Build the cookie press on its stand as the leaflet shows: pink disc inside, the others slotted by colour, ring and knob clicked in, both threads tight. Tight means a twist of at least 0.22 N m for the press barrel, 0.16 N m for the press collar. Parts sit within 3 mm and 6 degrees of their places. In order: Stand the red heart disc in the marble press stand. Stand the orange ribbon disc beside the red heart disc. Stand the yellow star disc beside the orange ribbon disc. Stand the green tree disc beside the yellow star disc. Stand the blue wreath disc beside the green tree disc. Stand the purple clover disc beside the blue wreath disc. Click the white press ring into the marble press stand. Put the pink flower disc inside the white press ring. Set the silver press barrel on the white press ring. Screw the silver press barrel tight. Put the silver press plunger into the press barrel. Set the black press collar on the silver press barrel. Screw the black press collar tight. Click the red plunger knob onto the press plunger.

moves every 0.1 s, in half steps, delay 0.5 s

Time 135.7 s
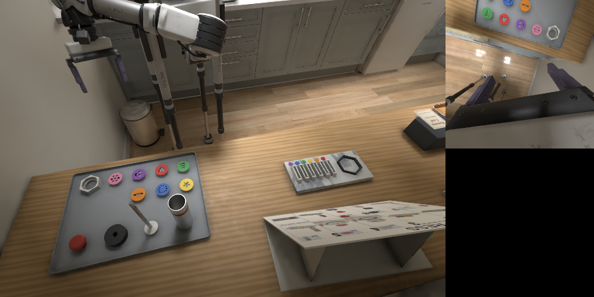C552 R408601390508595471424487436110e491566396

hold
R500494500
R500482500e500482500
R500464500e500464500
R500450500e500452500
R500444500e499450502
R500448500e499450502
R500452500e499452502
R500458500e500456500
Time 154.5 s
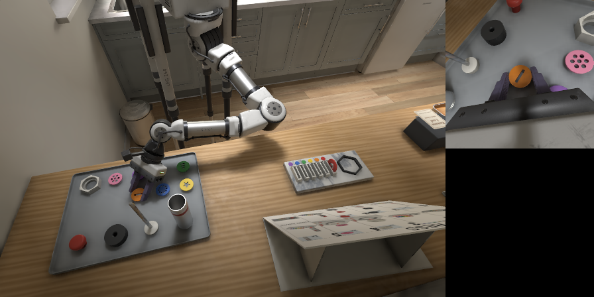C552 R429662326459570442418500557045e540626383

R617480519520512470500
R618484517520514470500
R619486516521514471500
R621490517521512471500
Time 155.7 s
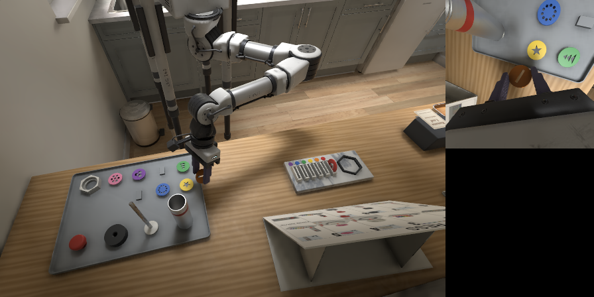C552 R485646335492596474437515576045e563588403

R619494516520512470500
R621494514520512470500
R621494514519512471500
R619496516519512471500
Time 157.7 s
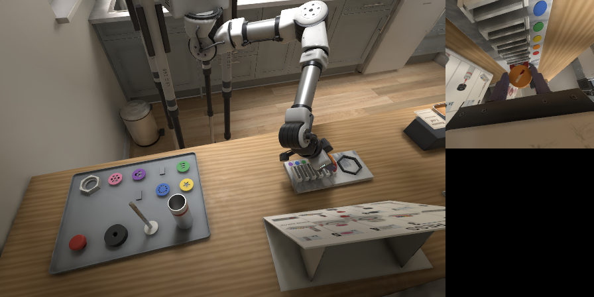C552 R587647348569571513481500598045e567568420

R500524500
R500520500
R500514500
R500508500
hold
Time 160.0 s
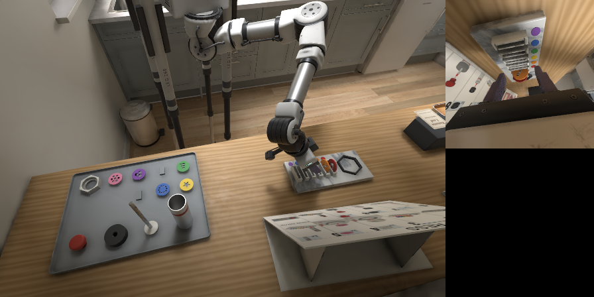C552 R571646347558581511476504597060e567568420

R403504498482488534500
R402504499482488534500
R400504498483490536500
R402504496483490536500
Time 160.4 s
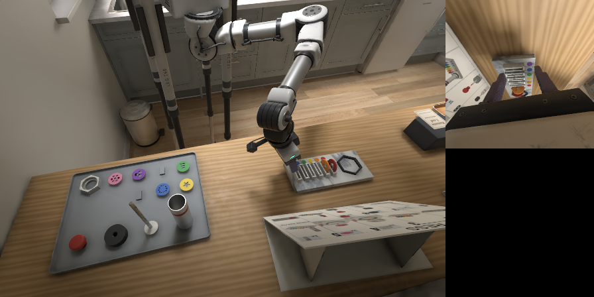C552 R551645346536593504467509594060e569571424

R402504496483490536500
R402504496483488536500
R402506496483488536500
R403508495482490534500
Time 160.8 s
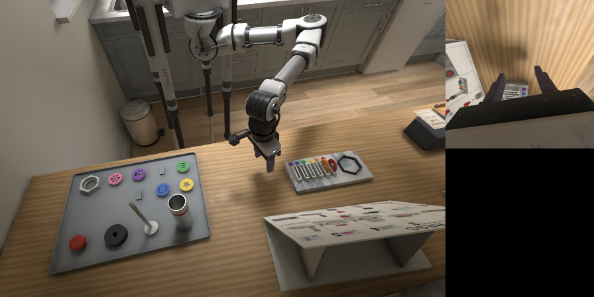C552 R531646346512599494457511590060e571578426

R404508493482490534500
R405508492482490534500e496576499
R405512492483490536500e494580501
R411516488485490534500
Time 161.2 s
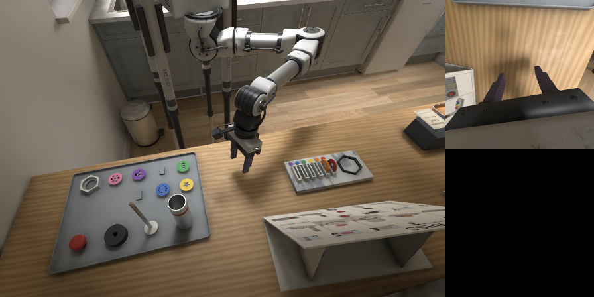C552 R510646345489598482447510585060e573587428

R422518487484490531500
R441516487487492525500
R459514490490494518500
R477510494495498509500
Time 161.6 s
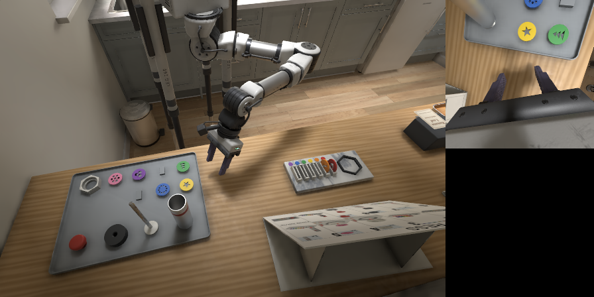C552 R491648344467589468440506579060e573600428

hold
R498500499499500502500
hold
hold
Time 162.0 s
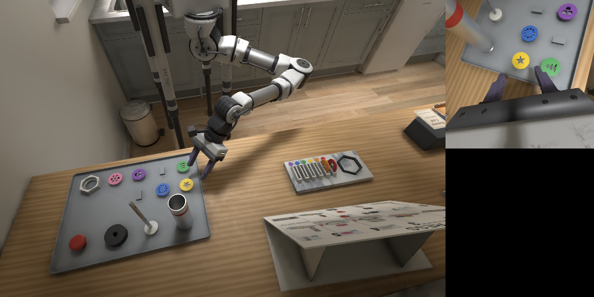C552 R476651341453577458434501575060e570615427

R494512492
R486524483
R476534475500498500500
R474538475
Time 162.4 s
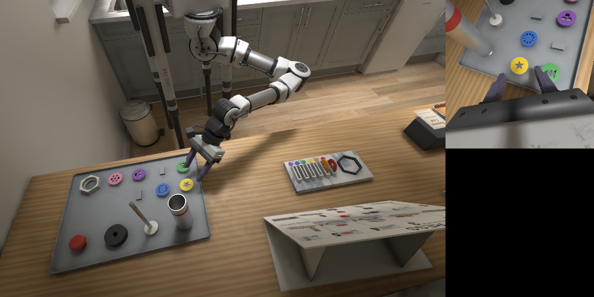C552 R474652341451575456433500575060e569618427

R477534481
R485522487500500500460
R492510494500500500460
R497502497498502499460
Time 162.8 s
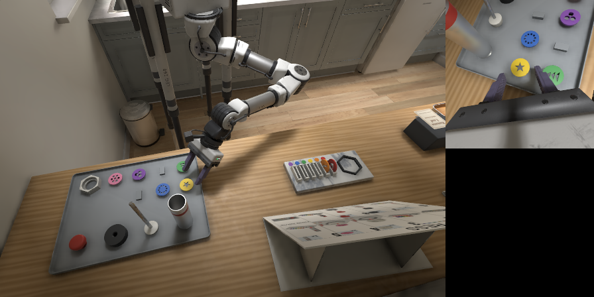C552 R472655339451575456433500575060e568620425

R500500500498502499460
R502500501500500500460
R503500500500500500490
R500500500500500500490
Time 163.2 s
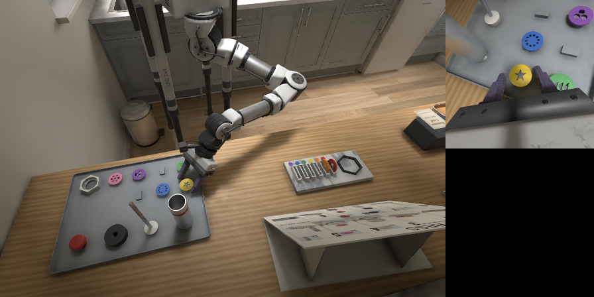C552 R468661335451575456433500574060e565624420

R500500500500500500490
hold
hold
hold
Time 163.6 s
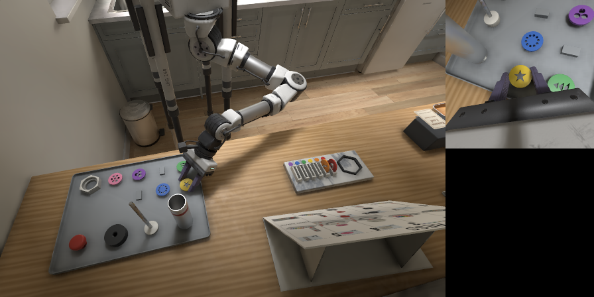C552 R468661335451575456433500575045e565624419

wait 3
R503482500501500498500
R510464500502502494500
R533454504507504485500
R556456508513508475500
R575464510516510469500
R585472511517510467500
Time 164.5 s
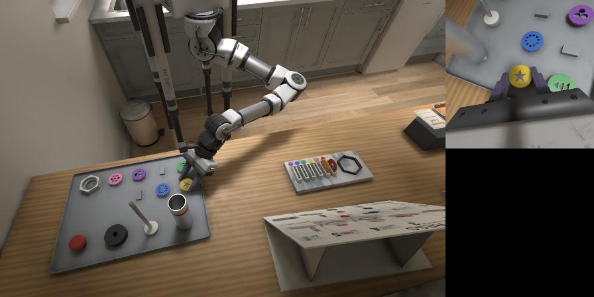C552 R468661335451575456433500575045e565624420

R590480510517508467500
R592484511517510467500
R593486510517510467500
R593486510517510467500
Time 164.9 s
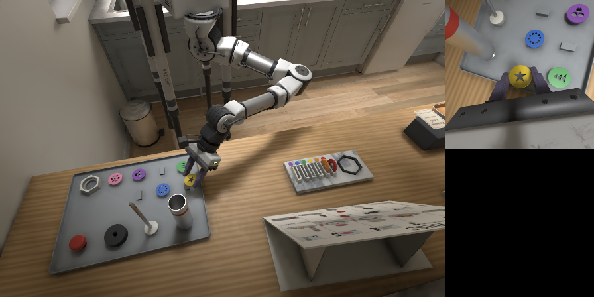C552 R474653336458582461436503576045e568613417

R595488511517508467500e499448504
R595490511517508467500e497452503
R596490510517510467500e496454502
R596490510518510466500e493452496
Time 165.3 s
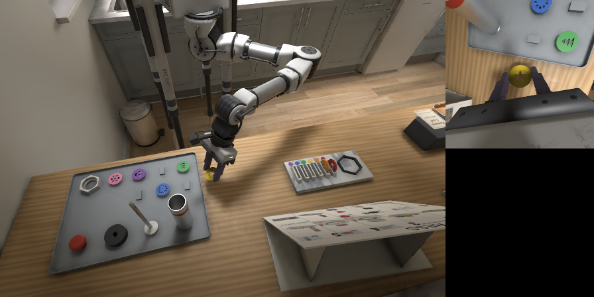C552 R492649338476593473443508581045e570597418

R595490511517510464500
R593490510515510466500
R595492508515510466500
R595494508517508467500
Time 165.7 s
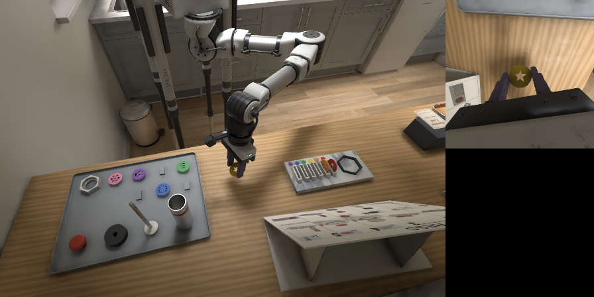C552 R512646340497599486450511586045e570586419

R595494508517508467500
R596494510517510467500
R595496511515510466500
R593498510515510466500
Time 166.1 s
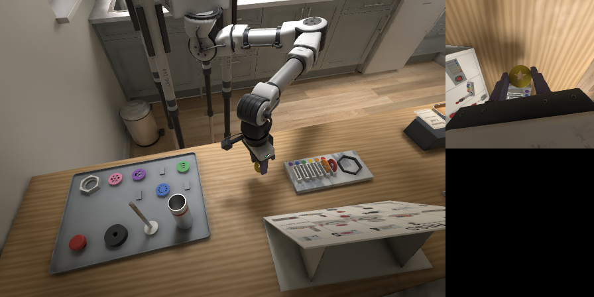C552 R531644342520598497460511591045e569576420

R593502507517510467500
R590506507516510469500
R579510505514508470500
R563516505512508473500
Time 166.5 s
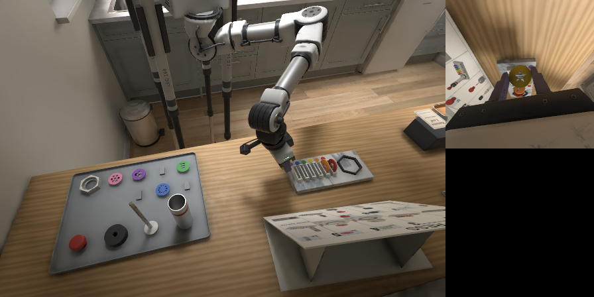C552 R551643344542590506468508594045e567570419

R544516503508506481500
R527514502505504488500
R513508500502502494500e503512497
hold
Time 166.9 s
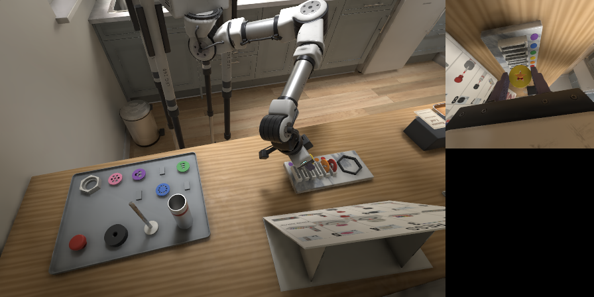C552 R571643346562577512476504597045e566566418

hold
hold
R497510500500500503500
R497522500499500504500
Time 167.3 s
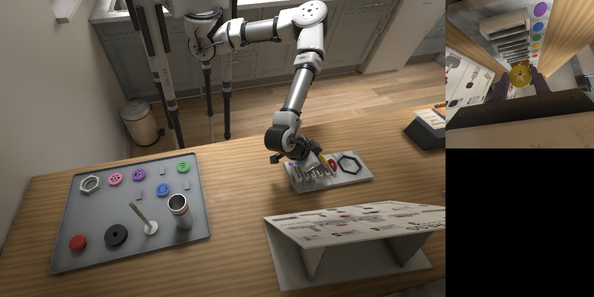C552 R581646347573566514481500598045e565567415

R499528502
R499524502
R498520499
R500514500
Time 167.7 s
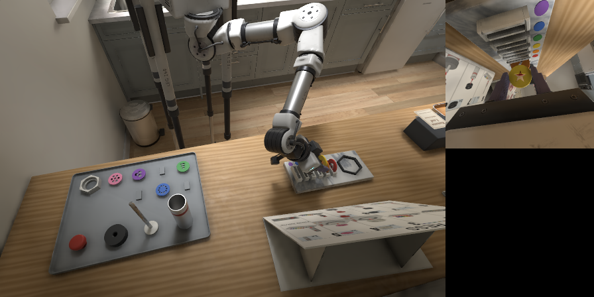C552 R581647347574566514481500598045e565568415

R500508500
hold
hold
hold
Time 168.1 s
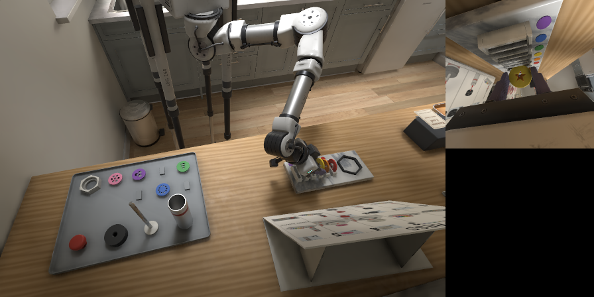C552 R581652347573567514481500598045e566570415

R500500500500500500515
hold
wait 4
R493494499
R478480495
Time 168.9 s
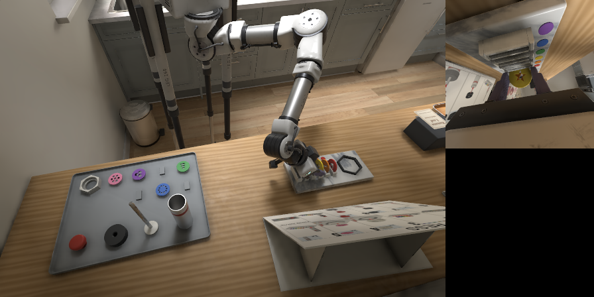C552 R581653347573567514481500598045e566572414

R455470494498500509500
R432468498495498522500
R417474504492498532500
R408484507491498536500
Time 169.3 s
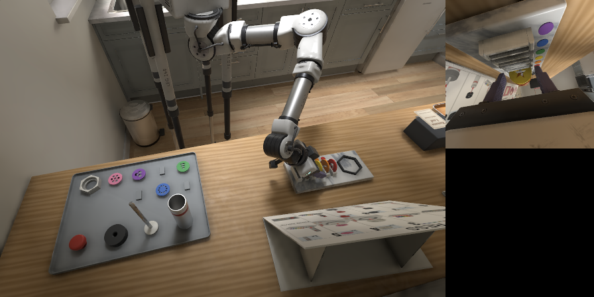C552 R581653347573567514481500598060e566572414

R407492509492498538500
R406498510491498539500
R405500512491498539500e517526527
R406500513491496539500
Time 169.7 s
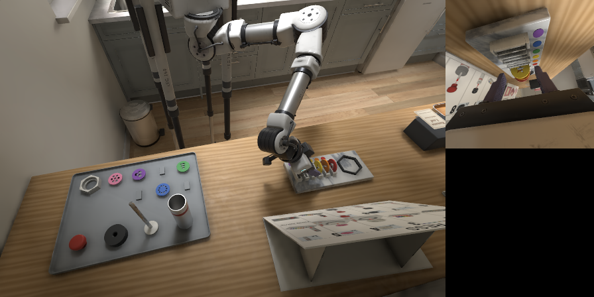C552 R572648346568572513481501598060e565569414

R405502512491496539500
R403504513491498539500
R403504513491498539500
R405504515491498539500
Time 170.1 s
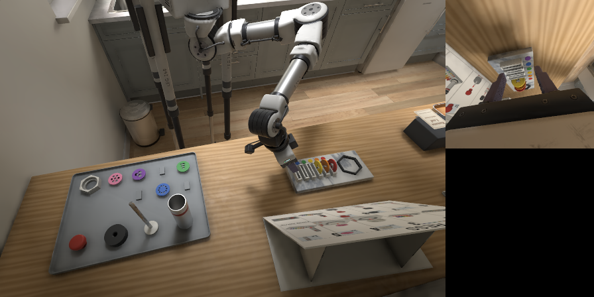C552 R553646348547588508479502598060e567569420

R405504512491498539500
R405504512490498541500
R405504512490498541500
R405506512491498539500
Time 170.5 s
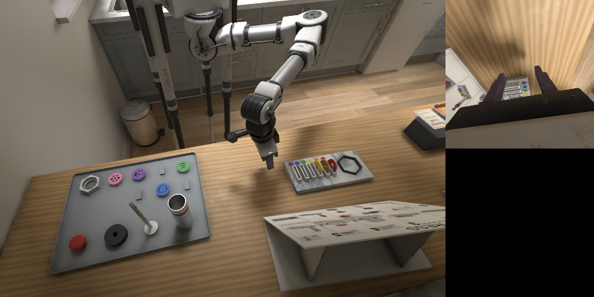C552 R533646350522598502477503597060e570575424

R405506512491498539500
R405506512491498539500
R405508512491498539500
R406512510491498539500e494584511
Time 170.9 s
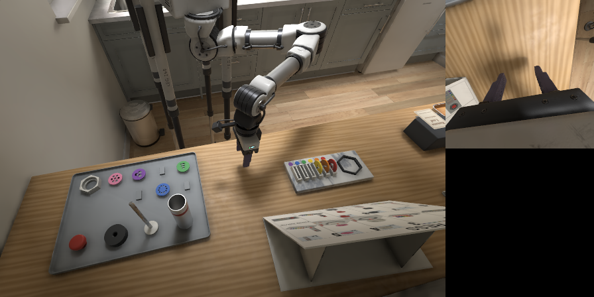C552 R514646353494600496475503597060e572584427

R414514507491498536500
R424516504490498534500
R439516501493498528500
R459514500496500520500
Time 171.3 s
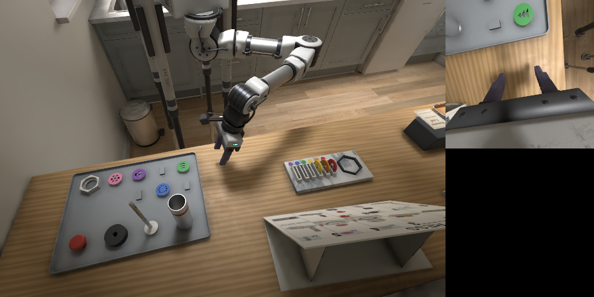C552 R494647355467594489473502596060e573597430

R477510499498500512500
R490504500
hold
hold
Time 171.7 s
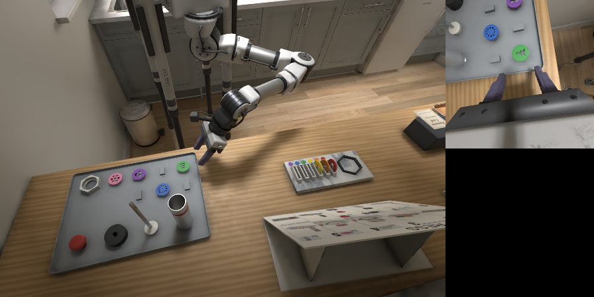C552 R476650357445582483471501596060e572613432

hold
R491512495
R482524490
R472534487
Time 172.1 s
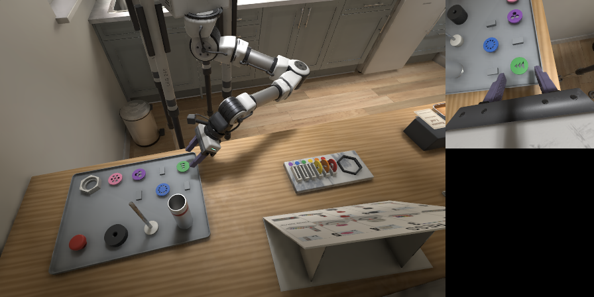C552 R470652357437575481471500596060e570619432

R468538489500498500500
R471532491
R481524495500500500460
R493512496500500500460
R498504499500500500460
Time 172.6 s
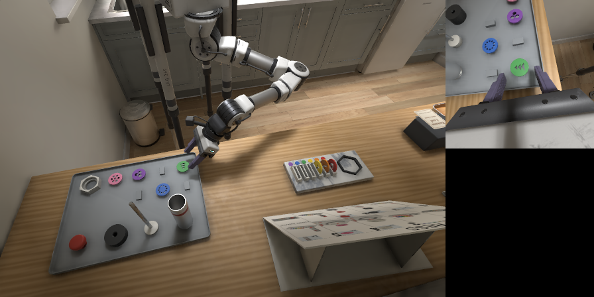C552 R468654356437575481471500596060e569620430

R500500500498500499460
R500500500498502499490
R500500500500502500490
R500500500500500500490
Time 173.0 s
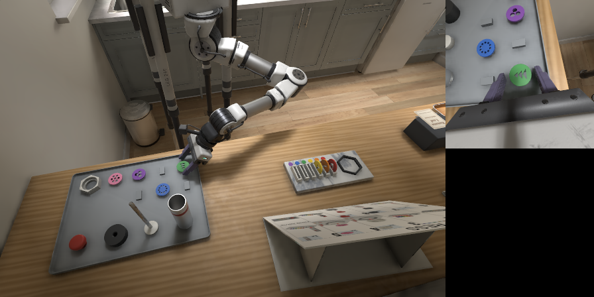C552 R463661354437575481470500595060e567624426

hold
hold
hold
hold
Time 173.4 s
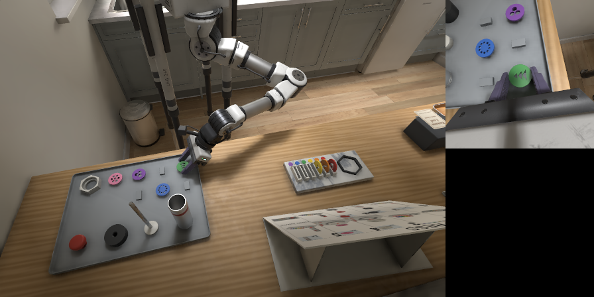C552 R462662354438576481471500596045e567624425

R506480499501500498500
R514460499502500494500
R537452497504502483500
R562456497509502471500
R583464494509502464500e516420487
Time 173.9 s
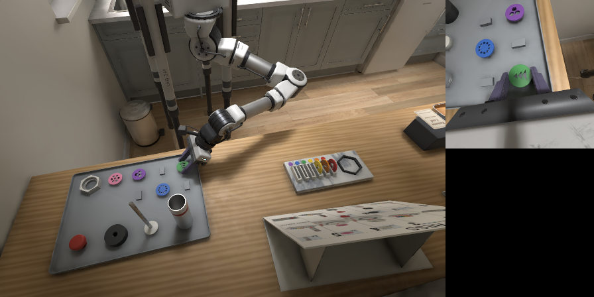C552 R462662354438576481471500596045e567624425

R593472494509502461500e510422491
R599480494509502461500e507424495
R600484492511502462500
R603486492511502462500
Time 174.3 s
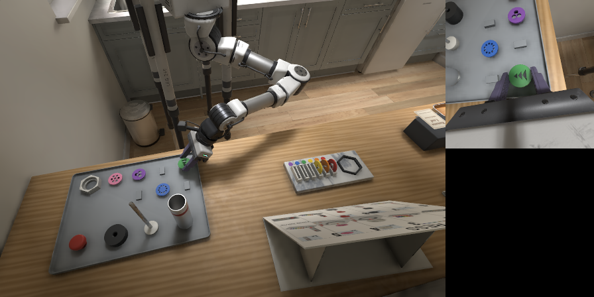C552 R466655354442579482471501596045e569617423

R603488492509502461500
R603488492509502461500
R602488493509502461500
R602488493509502461500
